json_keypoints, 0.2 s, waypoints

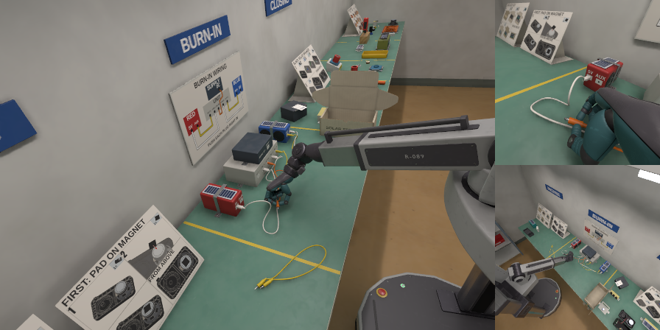R 636 -128 21, -8 47 -88, 99 17 0, 0, tips 18 37 104, 19 57 104, 7 33 70, -8 28 64, -17 31 56. Base. Camera 452 616 785, 29 -76 -58, -96 -25 -15
{"arm": {"points": [646.0, -184.6, 126.3, 626.5, -129.6, 21.0, 646.2, -126.2, 21.1], "thumb": [17.8, 37.1, 103.9], "index": [19.3, 57.4, 103.7], "middle": [6.6, 32.6, 70.0], "ring": [-7.7, 28.3, 64.2], "little": [-16.8, 31.2, 56.2]}, "base": [0.0, 0.0, 0.000]}

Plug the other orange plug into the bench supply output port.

{"arm": {"points": [646.8, -184.8, 126.6, 627.3, -129.7, 21.3, 647.0, -126.3, 21.3], "thumb": [18.1, 42.6, 100.7], "index": [20.5, 50.3, 99.6], "middle": [6.6, 32.1, 70.5], "ring": [-7.8, 28.4, 62.7], "little": [-16.0, 30.5, 57.4]}}
